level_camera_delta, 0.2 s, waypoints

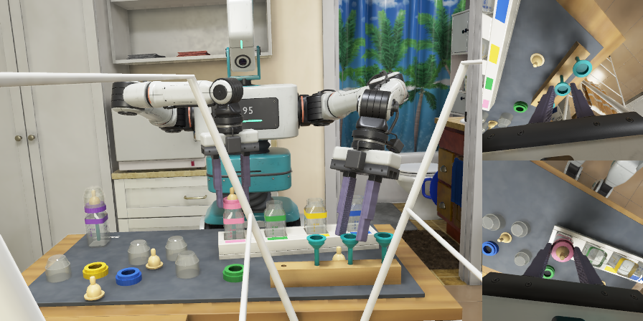R -34 290 1044, 0 100 0, 96 0 27, 52. L 202 313 852, -25 94 -23, 67 0 -74, 37. Base. Camera 1285, -1 18 98, 100 5 0

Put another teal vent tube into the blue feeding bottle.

R500500499500447500497 L500501500500500500498
